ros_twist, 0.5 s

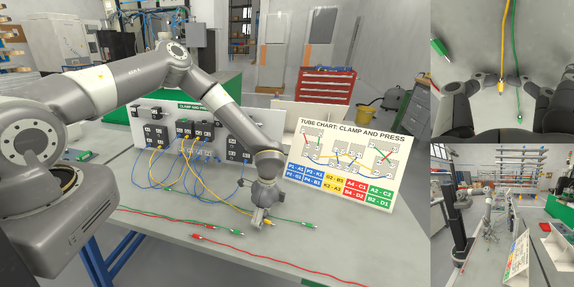R 426 -421 787, 3 -1 -100, 93 -36 3, 14, tips 0 -20 158, 30 124 157, 0 17 160, -30 125 157. Base. Camera -166 -378 1392, 87 19 -45, 21 -98 -2

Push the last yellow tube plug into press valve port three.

twist: {linear: {x: 0.000, y: 0.000, z: 0.000}, angular: {x: 0.00, y: 0.00, z: 0.00}}
gripper: {position: 0.004}
thumb: {thumb_x: 0.000, thumb_y: 0.010, thumb_z: 0.001}
index: {index_x: 0.000, index_y: 0.000, index_z: 0.000}
middle: {middle_x: 0.000, middle_y: -0.010, middle_z: 0.000}
ring: {ring_x: 0.000, ring_y: 0.000, ring_z: 0.000}
cmd_vel: {linear: {x: 0.000, y: 0.000}, angular: {z: 0.000}}
